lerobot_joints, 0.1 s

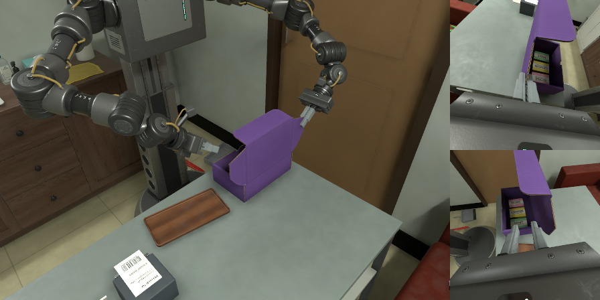R joints 70 50 -85 93 -40 20 40, 563 -189 1011, 12 78 -62, 98 -1 18, 26. L joints 74 31 -98 58 -37 44 40, 639 163 965, 2 -82 -57, -100 -2 -1, 2. Torso joints 847. Base. Camera 1193 -676 1609, -60 52 -61, 68 73 -5
{"right_j1.pos": 70.0, "right_j2.pos": 49.6, "right_j3.pos": -84.7, "right_j4.pos": 92.6, "right_j5.pos": -40.3, "right_j6.pos": 20.4, "right_j7.pos": 39.8, "right_grip.pos": 24, "left_j1.pos": 73.9, "left_j2.pos": 31.2, "left_j3.pos": -97.9, "left_j4.pos": 57.7, "left_j5.pos": -36.8, "left_j6.pos": 43.8, "left_j7.pos": 40.0, "left_grip.pos": 2, "t1.pos": 847.0, "forward.pos": 0.0, "left.pos": 0.0, "turn_left.pos": 0.0}

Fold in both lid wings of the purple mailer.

{"right_j1.pos": 73.0, "right_j2.pos": 41.2, "right_j3.pos": -88.3, "right_j4.pos": 70.4, "right_j5.pos": -45.8, "right_j6.pos": 36.4, "right_j7.pos": 34.3, "right_grip.pos": 24, "left_j1.pos": 73.9, "left_j2.pos": 31.2, "left_j3.pos": -97.9, "left_j4.pos": 57.5, "left_j5.pos": -36.8, "left_j6.pos": 43.9, "left_j7.pos": 40.0, "left_grip.pos": 0, "t1.pos": 847.1, "forward.pos": 0.0, "left.pos": 0.0, "turn_left.pos": 0.0}
